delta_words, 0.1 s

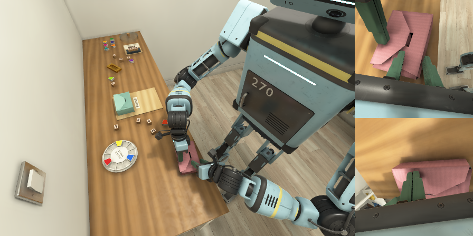R 15 713 324, 7 93 -36, -22 37 90, 0. L 94 722 309, -43 67 61, 90 30 31, 36. Base. Camera 1573, 0 79 62, 100 0 0

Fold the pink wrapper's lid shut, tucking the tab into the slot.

R right 4 down 3 away 1 open 5 L down 1 tipaway 0 close 1 B500500500
